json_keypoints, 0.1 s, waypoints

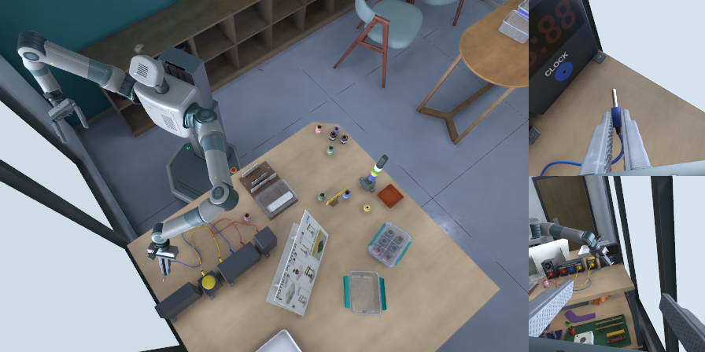R 411 -330 309, 50 84 -21, 78 -54 -33, 128. L 748 379 68, 47 16 -87, 31 -95 0, 13. Base. Camera 739 950 1786, -35 -21 -91, -48 88 -2
{"right": {"points": [351.2, -431.5, 333.9, 353.5, -290.5, 333.0, 468.4, -370.4, 284.8]}, "left": {"points": [691.6, 360.2, 172.3, 753.5, 363.6, 68.3, 743.3, 394.6, 68.4]}, "base": [0.0, 0.0, 0.000]}

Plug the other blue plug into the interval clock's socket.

{"right": {"points": [351.6, -430.6, 333.9, 353.9, -289.7, 333.0, 468.8, -369.5, 285.0]}, "left": {"points": [708.3, 355.8, 171.7, 764.0, 380.5, 67.9, 753.3, 397.4, 68.1]}, "base": [0.3, 0.4, 0.000]}
